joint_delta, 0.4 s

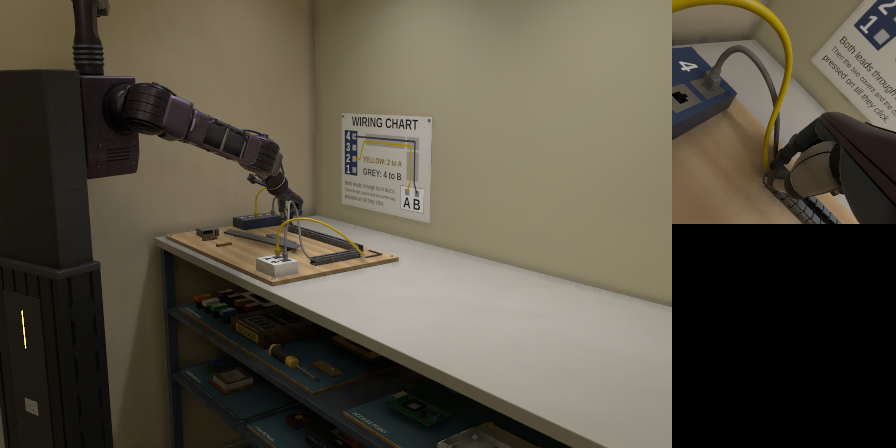R joints 66 20 -82 61 37 -58 68, 655 -99 892, 1 4 -100, 97 -23 0, 0, tips 18 32 105, 17 46 106, 6 36 62, -9 34 55, -18 34 49. Torso joints 737. Base. Camera -950 -1306 1287, 82 53 -20, 54 -84 0

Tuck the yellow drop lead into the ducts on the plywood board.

R498508498507516526457500t501500501i500499500m500500500r500500500l500500500 B500500500
